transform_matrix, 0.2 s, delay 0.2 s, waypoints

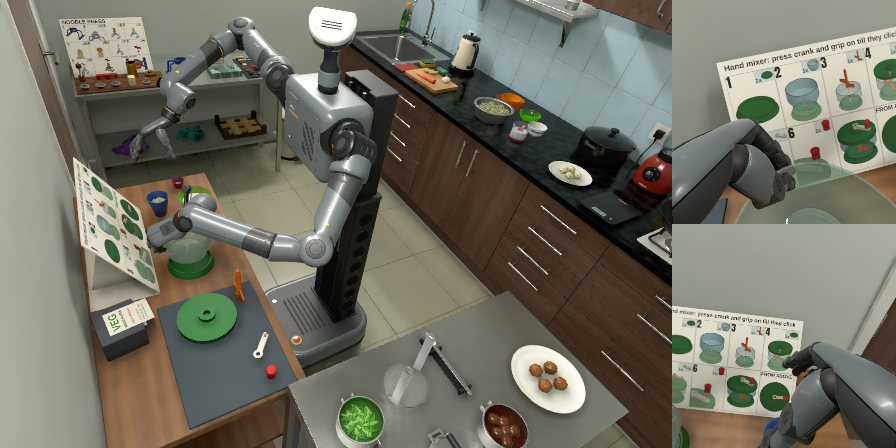R 530 -279 1053, 16 46 -87, 95 -32 1, 96, tips 17 -13 122, 29 106 123, 6 107 125, -18 107 121. L 595 2 937, 3 -44 -90, -100 -7 0, 0, tips 16 -37 122, 24 -48 124, 6 -49 124, -12 -46 121. Base. Camera 696 1022 1892, -45 -60 -66, -86 50 12
right matrix: 0.273 0.948 0.161 0.530 0.827 -0.317 0.464 -0.279 0.491 0.007 -0.871 1.053; gripper: 0.096; thumb: 0.017 -0.013 0.122; index: 0.029 0.106 0.123; middle: 0.006 0.107 0.125; ring: -0.018 0.107 0.121
left matrix: 0.061 -0.998 0.034 0.595 -0.896 -0.069 -0.438 0.002 0.440 -0.003 -0.898 0.937; gripper: 0.000; thumb: 0.016 -0.037 0.122; index: 0.024 -0.048 0.124; middle: 0.006 -0.049 0.124; ring: -0.012 -0.046 0.121
base: 0.000 0.000 0.000

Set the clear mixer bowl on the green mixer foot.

right matrix: 0.273 0.948 0.163 0.529 0.827 -0.318 0.464 -0.278 0.492 0.008 -0.871 1.054
left matrix: 0.069 -0.997 0.037 0.594 -0.895 -0.078 -0.439 0.002 0.440 -0.003 -0.898 0.934; thumb: 0.025 -0.081 0.094; index: 0.022 -0.022 0.107; middle: 0.006 -0.033 0.114; ring: -0.012 -0.042 0.119
base: 0.000 0.000 0.001
